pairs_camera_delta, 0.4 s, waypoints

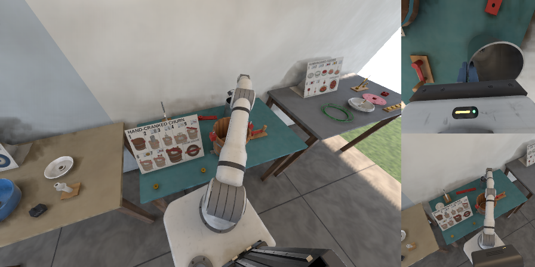R 281 -210 1055, 0 64 77, -43 -70 57, 3. Base. Camera 1564, 0 -64 -77

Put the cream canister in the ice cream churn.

position x=-13 y=-40 z=-144 rotation rx=-0.1 ry=+0.1 rz=+0.0 grip=-3 | base forward=+0 left=+0 turn_left=+0.0
